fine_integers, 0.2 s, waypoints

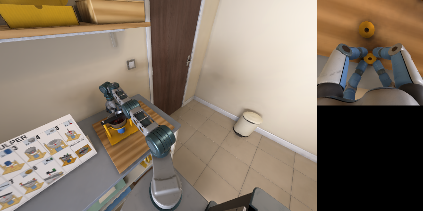R 737 -83 33, 0 0 -100, 52 86 0, 24, tips 0 -21 158, 21 0 157, 0 22 158, -22 0 157. Base. Camera 1 104 701, 54 -52 -66, -70 -72 0
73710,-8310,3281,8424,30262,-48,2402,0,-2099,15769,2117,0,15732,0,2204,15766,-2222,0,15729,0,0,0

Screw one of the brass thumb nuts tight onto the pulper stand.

73176,-7932,9046,4648,31064,-39,902,0,-1505,15551,1305,0,15414,0,1206,15389,-1514,0,15406,4,1,8
